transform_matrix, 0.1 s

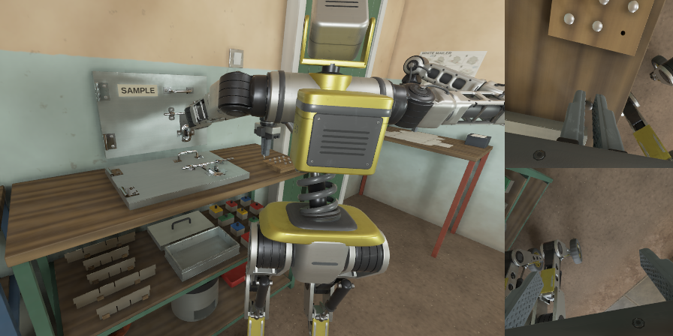R 292 -362 254, 0 0 -100, 0 -100 0, 110. L 417 106 91, 1 -1 -100, -78 -63 -1, 10. Base. Camera -603 198 415, 93 -4 -36, -2 -100 6
right matrix: 1.000 0.001 -0.001 0.292 0.001 -1.000 0.000 -0.362 -0.001 0.000 -1.000 0.254; gripper: 0.110
left matrix: 0.630 -0.776 0.012 0.417 -0.776 -0.630 -0.006 0.106 0.012 -0.005 -1.000 0.091; gripper: 0.010
base: 0.000 0.000 0.000

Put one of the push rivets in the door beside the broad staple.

right matrix: 1.000 0.001 0.000 0.292 0.001 -1.000 -0.001 -0.362 0.000 0.001 -1.000 0.255
left matrix: 0.630 -0.777 0.004 0.392 -0.777 -0.630 -0.004 0.164 0.006 -0.001 -1.000 0.088; gripper: 0.000
